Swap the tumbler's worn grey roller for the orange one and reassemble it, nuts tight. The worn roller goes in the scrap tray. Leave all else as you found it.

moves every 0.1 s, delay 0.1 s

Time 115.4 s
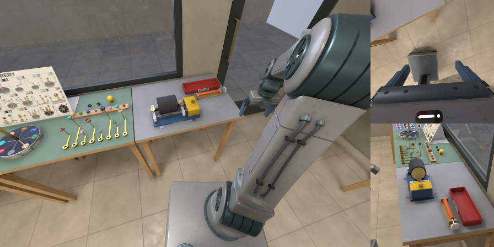C551 R580623362500600500600500498110e547522293

hold
B505500502
B516500506
B531500512
B544501517
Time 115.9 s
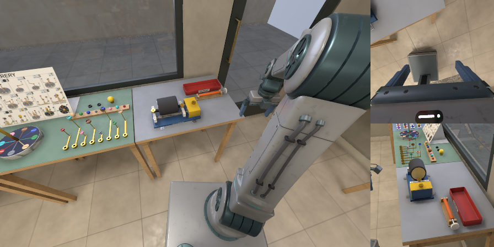C551 R580623363500600501600500498110e547522293

B553501521
B557501522
B555501520
B548501518
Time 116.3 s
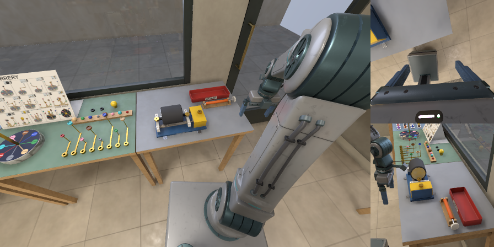C551 R580623362500600500600500498110e547522292

B537501513
B522500508
hold
hold
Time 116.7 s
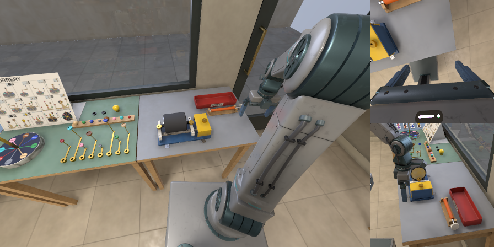C551 R580623362500600500600500498110e547522292

hold
hold
hold
hold
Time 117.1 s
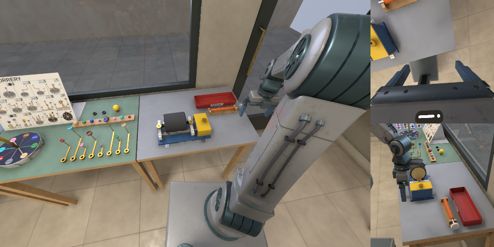C551 R580623362500600500600500498110e547522293

R489500501500505500500
R476501502500511500500
R462501502500515500500
R453500503500518500500
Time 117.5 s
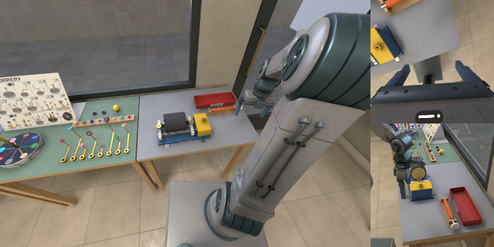C551 R570623363500600500599500484110e544521291

R449501503500520500500
R448501504500520500500
R448501504500520500500
R448501504500520500500
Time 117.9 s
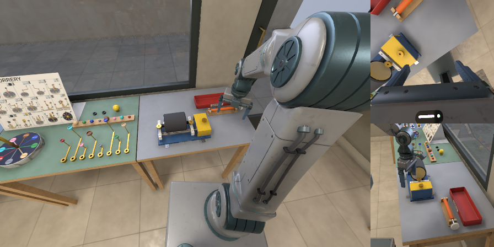C551 R548624365501600500590499455110e539520289

R448501503500520501500
R448501503500520501500
R448501504500520501500
R448501504500520500500
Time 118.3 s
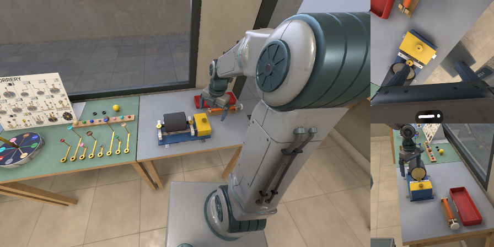C551 R525624366500600500572500431110e534521291

R448501504500520500500
R448501504500520500500
R448501504500520501500
R448502504500520501500
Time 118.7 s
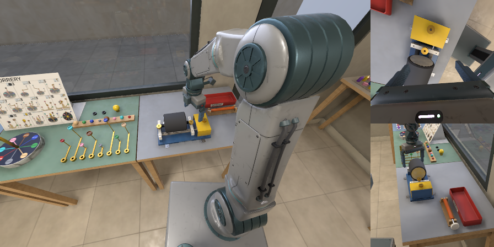C551 R502625368500600500548500412110e527523296

R449502503500520500500
R451501503500519500500
R460501503501516500500
R471501502501513501500
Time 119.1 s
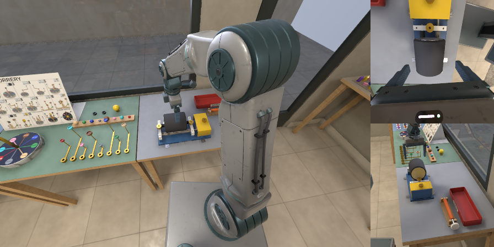C551 R481625369501600500522500403110e519526301

R485500501500507501500
hold
hold
hold
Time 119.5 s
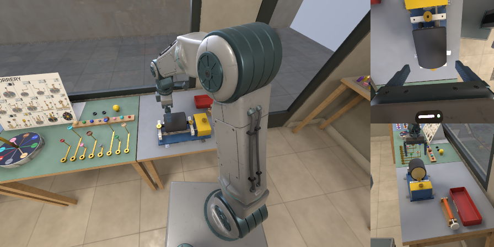C551 R477625369500600500516500401110e517527302

hold
hold
R507505502
R514510503
R516514504500499500500
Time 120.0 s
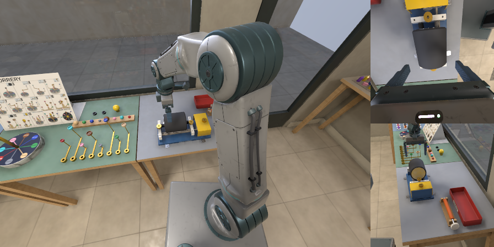C551 R479627370500600500516500401110e518527303

R515517503
R509522502
R503527500
R500529500
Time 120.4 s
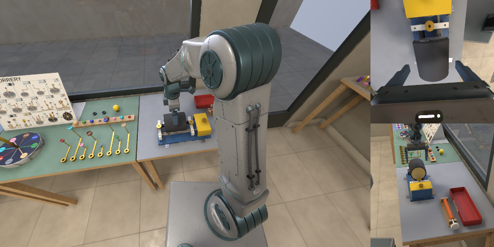C551 R484635371500600500517500402110e517529307

R500528500
R501525500
R501521500
R500516500
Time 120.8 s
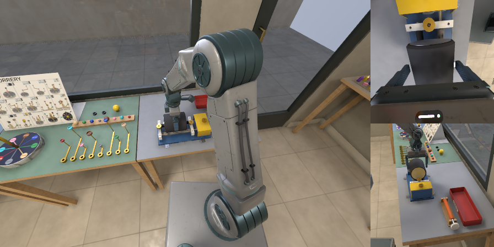C551 R484647371500600500517500401110e515532312

R500511500
R500506500
hold
hold
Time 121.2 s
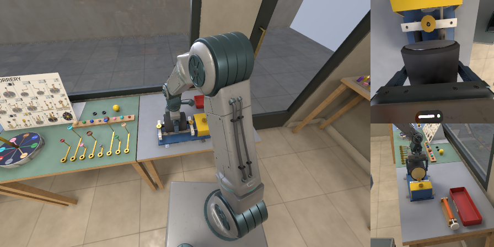C551 R484651371500600500517500401110e514533314

hold
R500499499500500500460
R500500500500500500460
R500500500500500500460
R500498500501500500490
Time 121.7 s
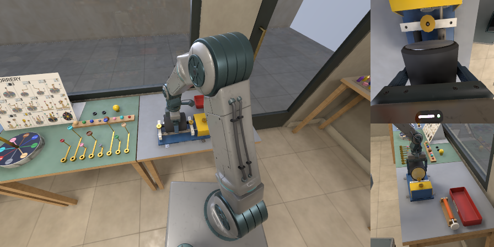C551 R484652371500600500517500401099e514533313

R500494500500500500490
R500489500500500500490
R499478503
R497467506
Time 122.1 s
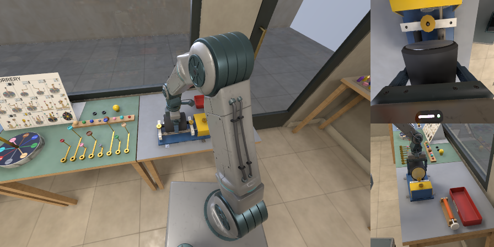C551 R484650370500600500517500401099e515532312

R490463517
R482474530
R477491541
R476506543
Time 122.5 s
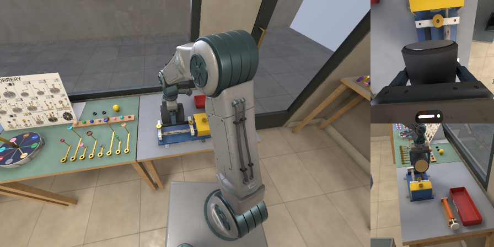C551 R478639380500600500517500401099e512535316

R477514542
R477520540
R478524538
R479527537
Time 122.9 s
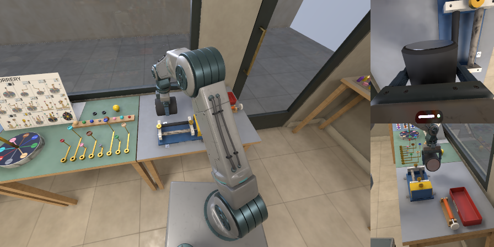C551 R468647398500600500517500401099e504551331

R482527532
R485527525
R490522516
R496514506
